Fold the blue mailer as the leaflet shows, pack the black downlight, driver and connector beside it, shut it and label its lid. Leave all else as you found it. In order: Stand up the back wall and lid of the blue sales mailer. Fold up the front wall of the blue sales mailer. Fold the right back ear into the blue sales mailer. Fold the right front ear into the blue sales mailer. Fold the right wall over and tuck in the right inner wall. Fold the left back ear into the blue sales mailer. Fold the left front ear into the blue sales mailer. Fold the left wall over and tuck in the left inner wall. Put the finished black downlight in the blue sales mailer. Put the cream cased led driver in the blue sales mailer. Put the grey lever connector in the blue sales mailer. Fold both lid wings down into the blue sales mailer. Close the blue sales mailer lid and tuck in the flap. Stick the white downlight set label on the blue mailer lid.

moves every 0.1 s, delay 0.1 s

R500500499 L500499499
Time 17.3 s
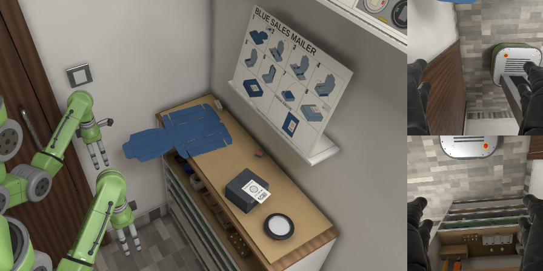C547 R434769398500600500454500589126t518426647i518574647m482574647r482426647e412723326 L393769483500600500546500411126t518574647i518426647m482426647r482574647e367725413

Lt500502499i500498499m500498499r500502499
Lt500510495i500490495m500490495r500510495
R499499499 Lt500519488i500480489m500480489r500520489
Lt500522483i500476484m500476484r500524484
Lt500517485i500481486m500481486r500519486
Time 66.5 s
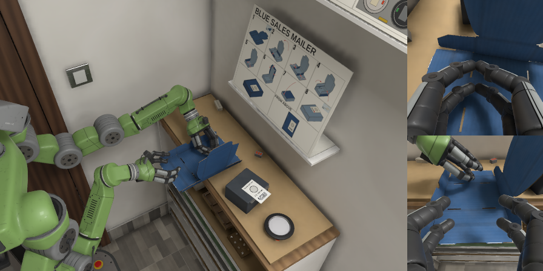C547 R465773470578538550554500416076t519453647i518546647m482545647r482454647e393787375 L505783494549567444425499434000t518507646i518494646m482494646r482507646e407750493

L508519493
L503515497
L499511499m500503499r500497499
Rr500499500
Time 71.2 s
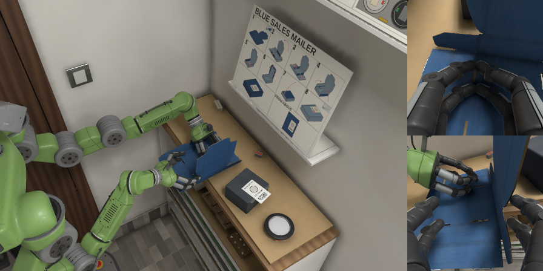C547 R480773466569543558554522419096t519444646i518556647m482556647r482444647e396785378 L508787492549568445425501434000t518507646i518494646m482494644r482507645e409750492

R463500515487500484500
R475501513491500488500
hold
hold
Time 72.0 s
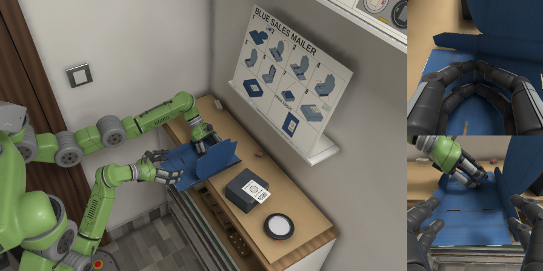C547 R467774471578535551555500416096t519444646i518556647m482556647r482444647e393788375 L508787492549568445425501434000t518507646i518494646m482494645r482507645e409750492

R508516509504499494500
R507518508503500495500
R507518507503500496500
R506519506502500496500
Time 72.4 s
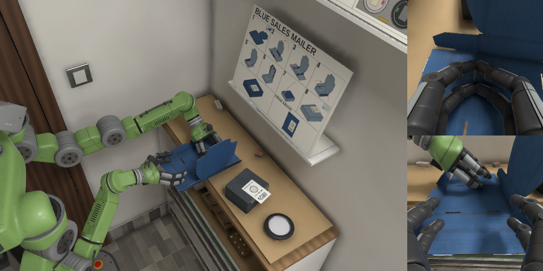C547 R470780474580528553555500416096t519444646i518556647m482556647r482444647e393791375 L508787492549568445425501434000t518507646i518494646m482494645r482507645e409750492

R506520506502500496500
R504522505
R503523503 Li500503498
R502516501
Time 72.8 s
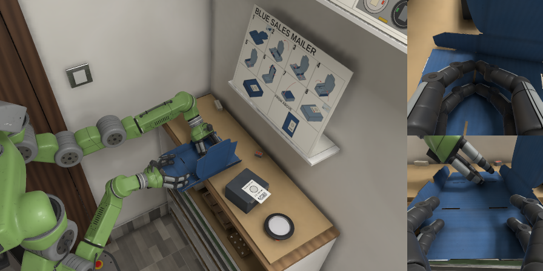C547 R472788477581523554555500416096t519444646i518556647m482556647r482444647e393795375 L508787492549568445425501434000t518507646i518494646m482494645r482507645e409750492

R500506499
R496490497
R490479493
R485476486
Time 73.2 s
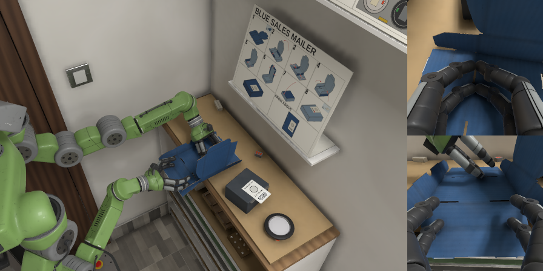C547 R472790476581523554555500416096t519444646i518556647m482556647r482444647e393795374 L508787492549568445425501434000t518507646i518494646m482494645r482507645e409750492

R483479479
R482488473
R485496469
R498504466
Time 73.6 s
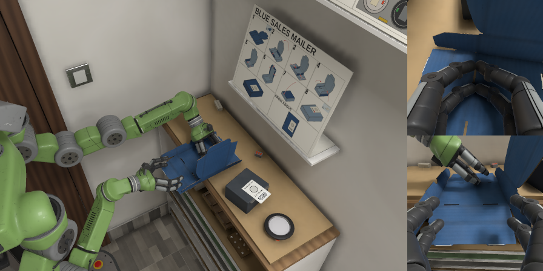C547 R465782468581523554555500417096t519444646i518556647m482556647r482444647e390793366 L508787492549568445425501434000t518507646i518494646m482495645r482507645e409750492

R513506469
R525507485
R528505505 Li500504499
R518503518
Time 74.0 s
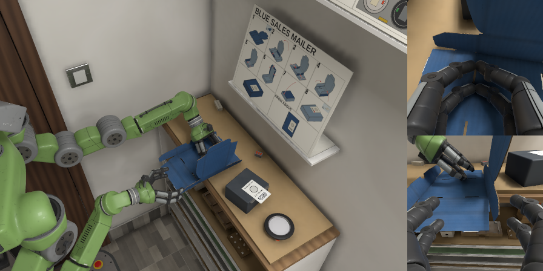C547 R468784457581523554555500417096t519444646i518556647m482556647r482444647e385792358 L508787492549568445425501434000t518507646i518494646m482494645r482507645e409750492

R504501523
R495500525
R494499526
R501498528
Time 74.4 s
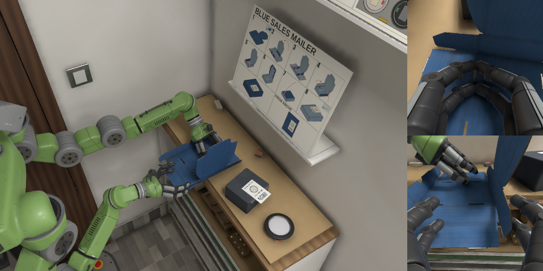C547 R472785467581523553555500416096t519444646i518556647m482556647r482444647e390794368 L508787492549568445425501434000t518507646i518494646m482494645r482507645e409750492

R510497530
R520496529
R527496526
R531497524
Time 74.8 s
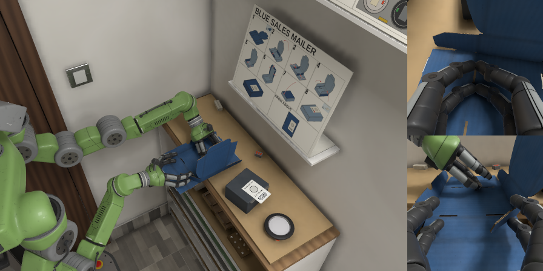C547 R477783479582523553555500416096t519444646i518556647m482556647r482444647e396794381 L508787492549568445425501434000t518507646i518494646m482494645r482507645e409750492

R531498522
R520499513
R505500502
R480499487
